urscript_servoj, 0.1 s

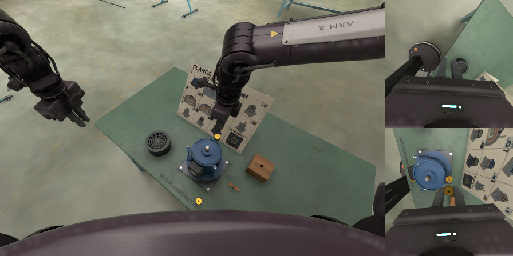R joints 120 30 -118 110 -70 20 -71, 444 -115 1041, 0 -1 -100, 85 -52 0, 24. L joints 138 63 -134 108 -84 19 27, 442 348 1082, 0 0 -100, 98 -20 0, 12. Torso joints 779. Base. Camera 128 -1 1479, 57 -2 -82, -3 -100 0
servoj([2.0954, 0.5158, -2.0562, 1.9249, -1.2282, 0.3505, -1.2324]) # right
rq_move(200) # right
servoj([2.4093, 1.0918, -2.3314, 1.8931, -1.4646, 0.3343, 0.4739]) # left
rq_move(227) # left
set_torso([0.779])
set_base([0.000, 0.000, 0.0000])

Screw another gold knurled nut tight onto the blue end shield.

servoj([2.0524, 0.3995, -2.0118, 1.9260, -1.1940, 0.3325, -1.1512]) # right
rq_move(219) # right
